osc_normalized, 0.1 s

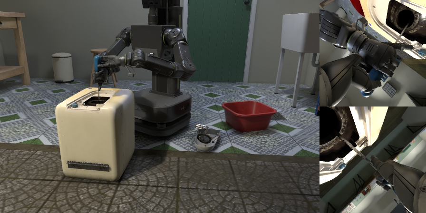R 689 97 504, 95 -32 -6, 31 94 -17, 0, tips 54 81 66, 19 39 46, 4 33 64, -9 31 63, -24 45 69. L 648 125 574, 95 -32 0, 31 93 21, 25, tips 14 -20 104, 15 -59 105, 3 -56 105, -10 -52 102, -23 -52 92. Base. Camera 1472 1119 779, -76 -57 -31, -60 80 0

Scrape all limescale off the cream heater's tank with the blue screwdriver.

[-0.030, 0.004, 0.001, 0.000, 0.000, 0.000, 1.00, 0.000, 0.000, 0.000, 0.000, 0.000, 0.000, 0.000, 0.000, 0.000, 0.000, 0.000, 0.000, 0.000, 0.000, 0.000, -0.034, 0.009, 0.000, 0.000, 0.000, 0.000, 0.75, 0.000, 0.000, 0.000, 0.000, 0.000, 0.000, 0.000, 0.000, 0.000, 0.000, 0.000, 0.000, 0.000, 0.000, 0.000, 0.000, 0.000, 0.000]
